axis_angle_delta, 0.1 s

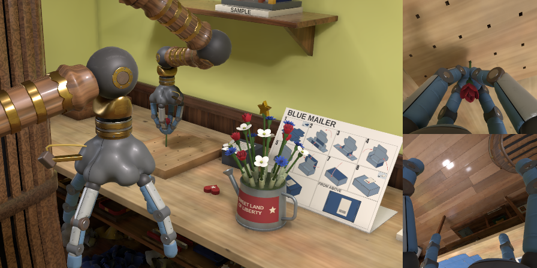R 497 -232 327, 0 0 -100, 0 100 0, 195, tips 0 -110 179, 109 0 179, 0 109 179, -109 0 179. L -65 799 106, 1 -2 -100, 22 -97 2, 0, tips 0 9 179, 9 0 180, 0 -10 180, -11 0 179. Camera 1037 -911 816, -46 82 -34, 87 49 2

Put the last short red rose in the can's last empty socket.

right position: 0.0 0.0 0.0; rotation: 0.89 0.06 -0.45 0.1
left position: 0.0 0.0 2.2; rotation: -0.76 0.45 0.47 0.1; thumb: 0.0 -0.7 -0.4; index: -0.9 0.0 -0.5; middle: 0.0 1.1 -0.6; ring: 0.9 0.0 -0.5
